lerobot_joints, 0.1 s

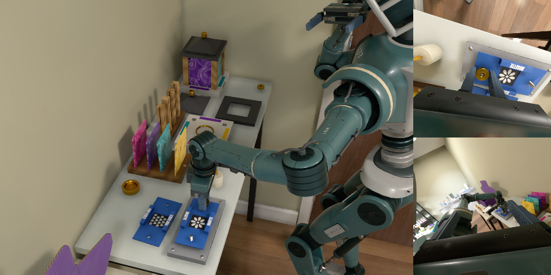R joints 53 -8 -24 144 -113 86 34, 220 78 441, 0 100 -7, 97 -1 -25, 110. L joints 73 101 -92 107 -92 72 -147, 296 524 48, 0 0 -100, -45 89 0, 29. Torso joints 414. Base. Camera -253 1165 974, 50 -59 -63, -76 -65 0
{"right_j1.pos": 53.2, "right_j2.pos": -8.3, "right_j3.pos": -24.4, "right_j4.pos": 143.6, "right_j5.pos": -113.2, "right_j6.pos": 86.4, "right_j7.pos": 34.4, "right_grip.pos": 100, "left_j1.pos": 73.2, "left_j2.pos": 101.2, "left_j3.pos": -91.5, "left_j4.pos": 107.3, "left_j5.pos": -92.2, "left_j6.pos": 72.0, "left_j7.pos": -146.8, "left_grip.pos": 26, "t1.pos": 414.1, "forward.pos": 0.0, "left.pos": 0.0, "turn_left.pos": 0.0}

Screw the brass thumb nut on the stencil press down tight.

{"right_j1.pos": 53.2, "right_j2.pos": -8.3, "right_j3.pos": -24.4, "right_j4.pos": 143.6, "right_j5.pos": -113.1, "right_j6.pos": 86.4, "right_j7.pos": 34.4, "right_grip.pos": 100, "left_j1.pos": 73.4, "left_j2.pos": 100.9, "left_j3.pos": -91.6, "left_j4.pos": 107.1, "left_j5.pos": -91.9, "left_j6.pos": 72.5, "left_j7.pos": -164.9, "left_grip.pos": 40, "t1.pos": 414.0, "forward.pos": -0.1, "left.pos": -0.2, "turn_left.pos": 0.0}
